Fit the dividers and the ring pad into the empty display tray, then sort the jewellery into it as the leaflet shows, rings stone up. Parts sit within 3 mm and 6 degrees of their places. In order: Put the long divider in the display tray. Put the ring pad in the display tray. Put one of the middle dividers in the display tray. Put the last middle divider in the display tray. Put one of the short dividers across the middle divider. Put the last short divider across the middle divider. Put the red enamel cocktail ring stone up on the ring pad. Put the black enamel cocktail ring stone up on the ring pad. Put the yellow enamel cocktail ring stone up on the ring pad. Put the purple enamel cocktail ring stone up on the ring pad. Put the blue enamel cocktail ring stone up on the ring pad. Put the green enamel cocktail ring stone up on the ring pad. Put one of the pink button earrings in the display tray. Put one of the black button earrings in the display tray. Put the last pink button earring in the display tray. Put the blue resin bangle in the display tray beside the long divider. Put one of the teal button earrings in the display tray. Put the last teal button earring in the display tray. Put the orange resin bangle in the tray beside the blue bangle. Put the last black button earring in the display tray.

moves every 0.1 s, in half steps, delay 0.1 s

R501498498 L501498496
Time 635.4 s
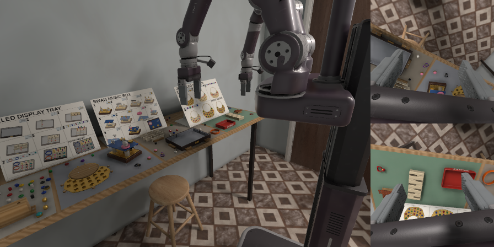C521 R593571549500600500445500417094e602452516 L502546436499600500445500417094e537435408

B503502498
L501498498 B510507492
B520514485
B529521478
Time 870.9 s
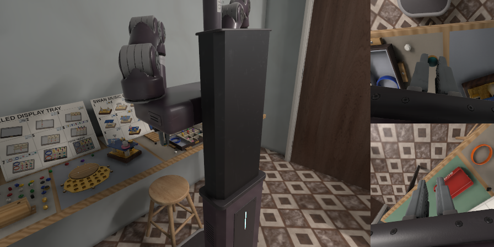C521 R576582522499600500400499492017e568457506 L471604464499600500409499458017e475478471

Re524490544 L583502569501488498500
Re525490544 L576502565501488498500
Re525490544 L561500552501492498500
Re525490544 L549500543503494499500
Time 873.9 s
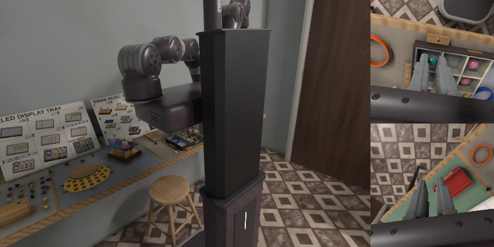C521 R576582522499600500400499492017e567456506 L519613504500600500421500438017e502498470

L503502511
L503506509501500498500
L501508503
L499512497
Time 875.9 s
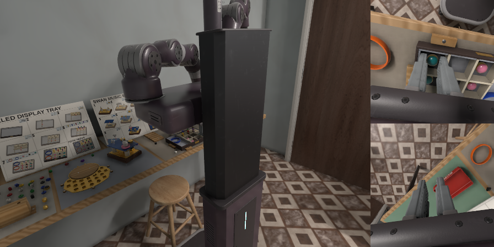C521 R576582522499600500400499492017e567456506 L519618506500600500422500438021e501503470

R497500497 L499492497
R480512496500492500500 L497480497
R461528498500482500500 L493466496
R439544501503472499500 L479448487496502501500
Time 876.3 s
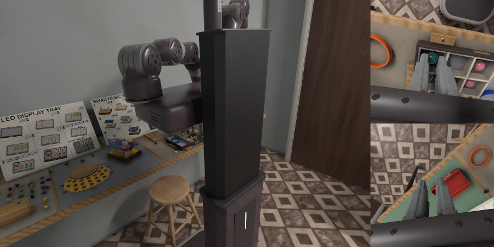C521 R572585521499600500401499486017e565459509 L519614506500600501422501438017e501499470

R422554500503466499500 L459436476492504504510
R414560499500462500500 L437432462490504505500
R411560500500462500500 L421436453486504504500
R411560500502462501500 L412444448484504503500
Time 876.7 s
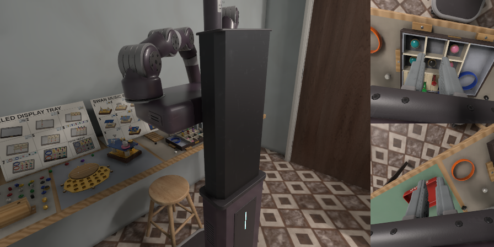C521 R554598522500600499408500460017e553471517 L507600499498600494420495440027e494483470

R416562500504462501500 L409450445484504505500
R433560499501468503500 L407458442482504503500
R452556499501476503500 L406462442483502501500
R473544498e479552417 L406466442485498501500e464480501
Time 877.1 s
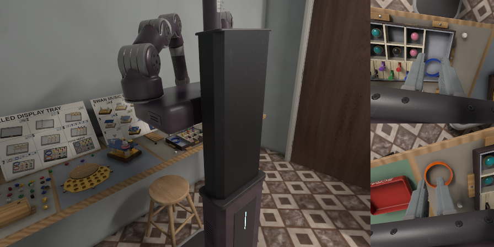C521 R540612522500600499420500440017e539484523 L487591487497599483418488443027e482471469

R488532498502496501500e494540410 L404466441485496499500e468482502
R497514495e500524441 L403470437487494496500e422468495
Re502508488 L402472438487492494500e415474489
R499500496 L401480442489488494500e414482486
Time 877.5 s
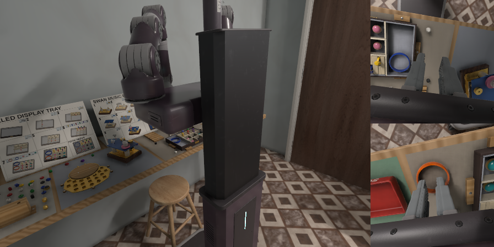C521 R538616522500600500421500438017e538489511 L466585475501597474420485441027e466464468

Re502500501 L404482445491486495500e412484480
Re503502497 L405486443494484494500
Re502500494 L406488442494482492500
Re502500494 L406490442498480493500
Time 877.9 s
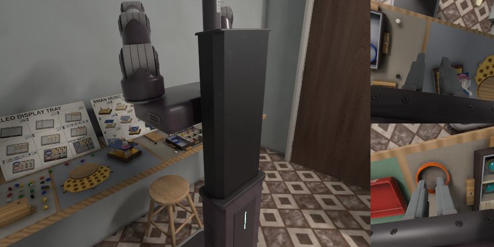C521 R538616522500600500421500438017e538489512 L446582464510595471427487433027e445461462

Re502502494 L406494442500480494500
Re502502494 L404500445502478494500
Re502502494 L404502447504478495500
Re502502494 L402506447505480497500
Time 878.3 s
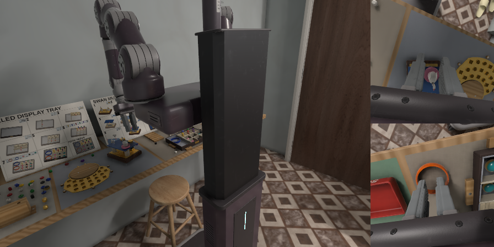C521 R538616522500600500421500438017e538489512 L425581452520595475438493422027e425460451

Re502502494 L402510447508482501500
Re502502494 L402514447510484503500
Re502502494 L401516449510486503500
Re500502494 L401520449509488505500
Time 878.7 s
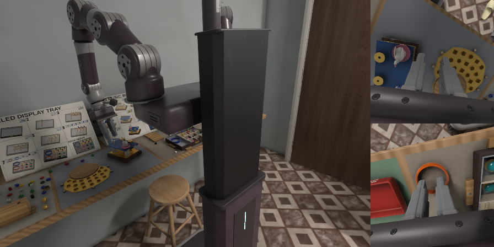C521 R538616522500600500421500438017e538489512 L404584441524596484449499414027e409463437

Re501502490 L400524450510490508500
Re501502490 L401526449510494509500
Re501502490 L401528449509496511500
Re501502490 L403532449509498511500
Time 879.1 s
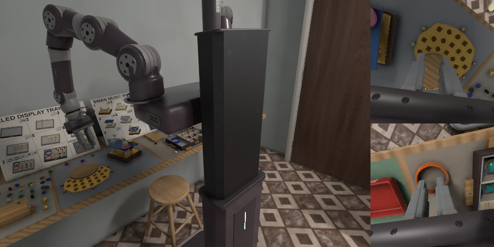C521 R538616522500600500421500438017e538489512 L383590430519598493453503412027e398470424

Re501502490 L403536449508500513500
Re501502490 L405540450506504515500
Re501502490 L404546452505504516500
Re501502490 L406552452505506516500
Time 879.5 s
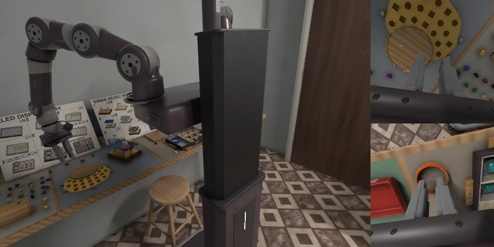C521 R538616522500600500421500438017e538489512 L362598419511599498452504412027e390481414

Re501502490 L414556455503506518500
Re501502490 L430558462501504515500
Re501502490 L448554472502504513491
Re501502490 L470546484
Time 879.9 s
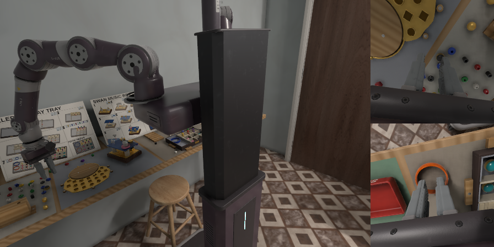C521 R538616522500600500421500438017e538489512 L347610412502600500448501414017e386496408

Re502502494 L488534492
Re502502494 L497516497
Re502502494 L501504498
Re501502496
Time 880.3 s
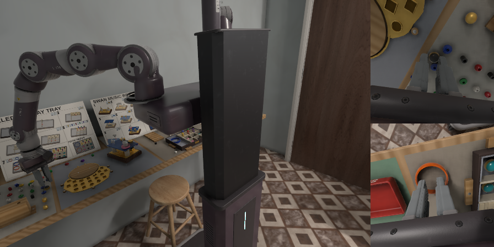C521 R538616522500600500421500438017e538489512 L345615411500600500448500415018e385501407

Re501502496
Re501502496
Re501502496 L502498501
Re501502496
Re501502496
R504500501
Re503502497 L504498501
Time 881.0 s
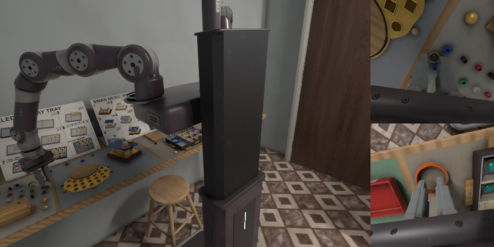C521 R538616522500600500421500438017e539489512 L345615411500600500448500415018e385501407

R504500501e505502497
Re503502497 L504496499
hold
hold
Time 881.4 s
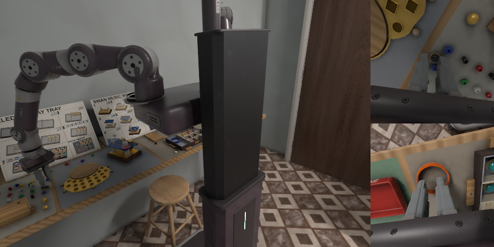C521 R538616522500600500421500438017e539490512 L345615411500600500448500415018e385501407

R502506501500500500500
R503512499
R503518497
R503522497
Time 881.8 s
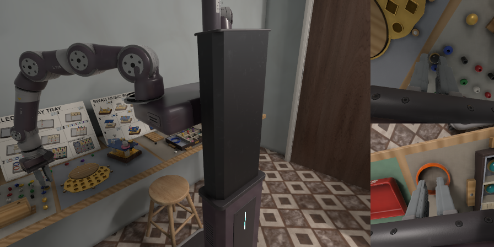C521 R538618522500600500421500438017e539492513 L345615411500600500448500415018e385501407

R503520499
R501514496500500500513
Re497510482 Le498500499
hold
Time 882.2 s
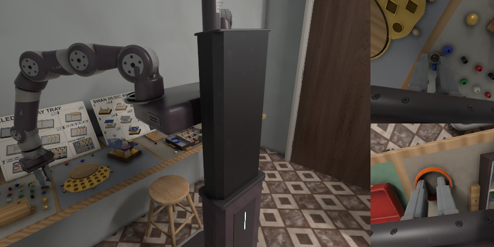C521 R539622522500600500421500438029e539495512 L345615411500600500448500415018e385501407

R503502499
hold
hold
R497482497 L502498501
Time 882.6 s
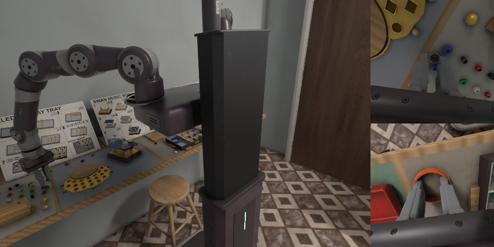C521 R539622521500600500421500438028e539495511 L345615411500600500448500415018e385501407

R490462491
R470448475
R450448460e457450463
R431456448e442458453 Le502500501
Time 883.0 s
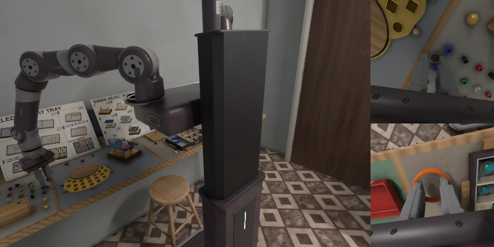C521 R534614518500600500421500438028e534486505 L345615411500600500448500415018e385501407

R419468440
R412478433e426478448
R412484433
R412488433498502499500e431490435
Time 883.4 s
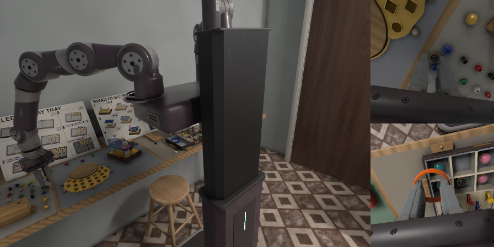C521 R516607505500600500421500438028e517480498 L345615411500600500448500415018e385501407

R412492435e441496422
R411498437e445504423
R415504438500500500500e445510429
R428518451e456522441
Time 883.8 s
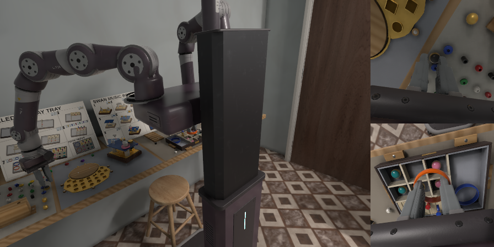C521 R498607491501600500421501439028e500480486 L345615411500600500448500415018e385501407

R445528467
R468528483
R485524493
R496514499
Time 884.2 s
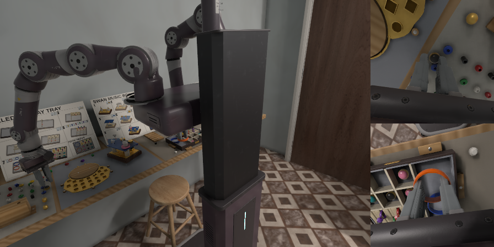C521 R488613485502600500421502439028e492487482 L345615411500600500448500415018e385501407

Re530508485
Re528502486
Re523502489
Re518502489
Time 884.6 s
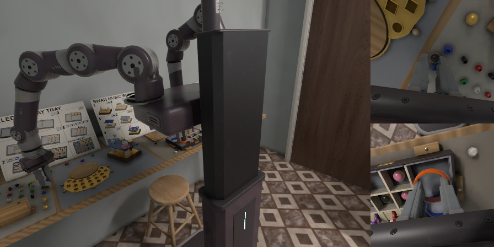C521 R488614485501600500421501439028e494487481 L345615411500600500448500415018e385501407

Re518502491
hold
hold
R505500497
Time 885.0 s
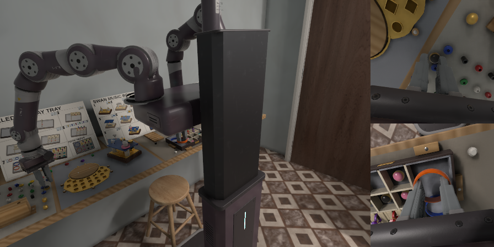C521 R488614485501600500421501439028e494487481 L345615411500600500448500415018e385501407

R508504496499500497500
R507508498
R504512499
R503518499
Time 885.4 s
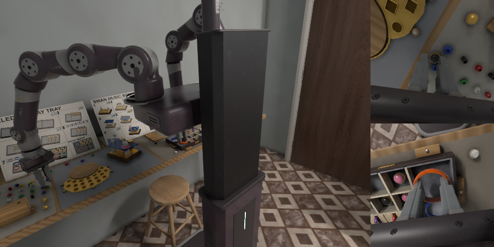C521 R489616484502600499421501439028e493489482 L345615411500600500448500415018e385501407

R503522499
R503520499
R503514499
hold
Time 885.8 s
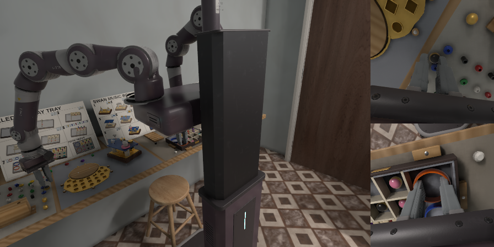C521 R489621484502600499421501439028e492494482 L345615411500600500448500415018e385501407

R502500501
R502500501
hold
R502500501500500500490
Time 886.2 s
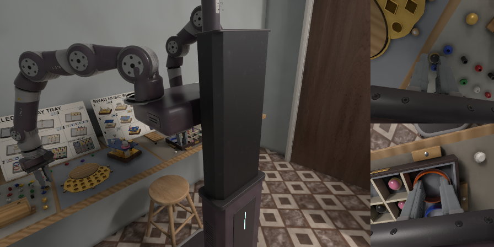C521 R489621484502600500421501439028e493494482 L345615411500600500448500415018e385501407

hold
hold
hold
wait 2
L501502498
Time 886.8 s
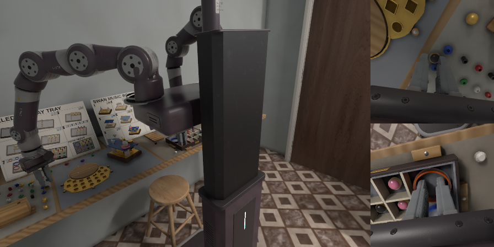C521 R489621484502600500421501439018e492494482 L345615411500600500448500415018e385501407

L499508497
L497514495
L497516495
L499514497
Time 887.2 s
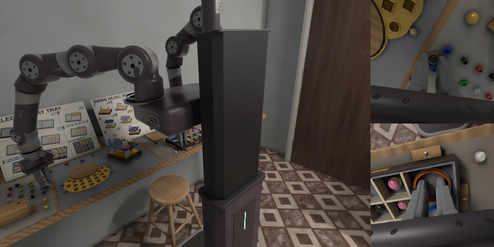C521 R489621484502600499421501439018e492494482 L344618410500600500448500415018e385505407

L503512499
hold
hold
L502500501
